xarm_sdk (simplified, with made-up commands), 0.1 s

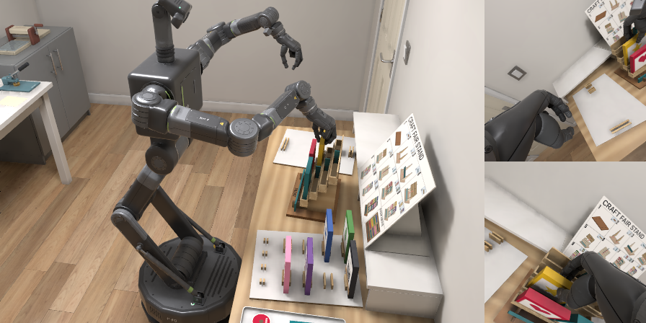R 567 68 232, 0 2 -100, 100 -1 0, 11, tips 15 33 124, 24 59 125, 6 59 125, -10 43 56, -22 42 51. L 370 431 360, 0 0 -100, -100 0 0, 16, tips 15 -31 124, 24 -62 126, 6 -63 125, -10 -40 66, -21 -39 60. Base. Camera 661 -1388 1128, -22 79 -57, 96 26 -1
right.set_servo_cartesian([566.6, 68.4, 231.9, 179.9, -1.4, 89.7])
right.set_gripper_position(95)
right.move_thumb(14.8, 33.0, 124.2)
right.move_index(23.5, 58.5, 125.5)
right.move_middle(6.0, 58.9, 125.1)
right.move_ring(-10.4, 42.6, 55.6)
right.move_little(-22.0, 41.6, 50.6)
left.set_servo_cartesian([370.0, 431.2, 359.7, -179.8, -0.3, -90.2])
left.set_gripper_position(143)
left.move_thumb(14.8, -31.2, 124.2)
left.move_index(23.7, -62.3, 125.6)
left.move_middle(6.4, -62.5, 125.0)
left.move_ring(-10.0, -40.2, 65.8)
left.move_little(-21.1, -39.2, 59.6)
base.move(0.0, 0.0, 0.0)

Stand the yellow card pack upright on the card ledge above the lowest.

right.set_servo_cartesian([565.7, 68.5, 223.7, 179.8, -1.4, 89.6])
right.set_gripper_position(0)
right.move_thumb(15.8, 38.0, 123.2)
right.move_index(23.5, 56.5, 124.5)
right.move_middle(6.0, 56.9, 124.1)
right.move_ring(-10.6, 42.8, 55.2)
right.move_little(-21.4, 41.2, 50.9)
left.set_servo_cartesian([369.9, 431.2, 359.7, -179.8, -0.3, -90.3])
left.set_gripper_position(139)
left.move_thumb(14.8, -31.3, 124.2)
left.move_ring(-10.1, -40.3, 65.5)
left.move_little(-20.9, -38.7, 59.7)
base.move(-0.1, -0.1, 0.0)
